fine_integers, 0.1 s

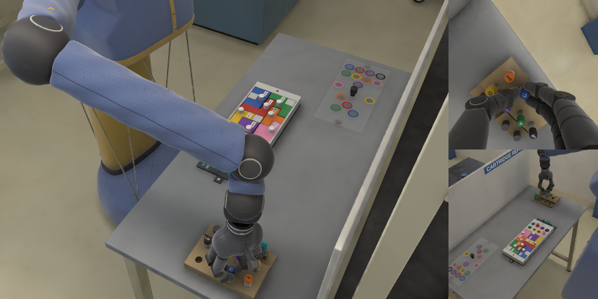R 872 -472 912, -4 -5 -100, -50 -86 6, 7, tips 0 -17 177, 15 10 178, -15 15 178. Base. Camera 1201 -902 1916, -43 52 -74, 76 65 1
87193,-47225,91164,29751,-7980,-351,673,0,-1655,17655,1517,1013,17818,-1517,1524,17841,0,0,0

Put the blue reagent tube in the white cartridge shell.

87181,-47177,91371,29752,-7981,-356,0,0,-755,17355,1517,613,17618,-1517,724,17641,1,-1,0
